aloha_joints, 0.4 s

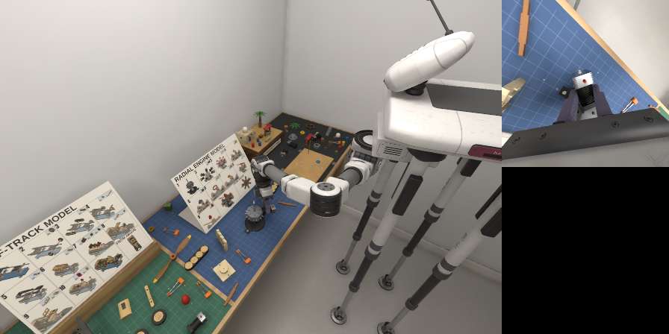R joints -76 102 101 119 87 94 102, 595 187 79, -22 26 -94, -55 76 34, 28. Torso joints 630. Base. Camera 365 892 965, 30 -70 -65, -93 -36 -3
[-1.320, 1.789, 1.765, 2.079, 1.519, 1.642, 1.785, 0.25, 0.630, 0.000, 0.000, 0.000]

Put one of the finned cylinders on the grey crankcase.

[-1.320, 1.791, 1.765, 2.074, 1.552, 1.629, 1.791, 0.20, 0.630, 0.000, 0.000, 0.000]
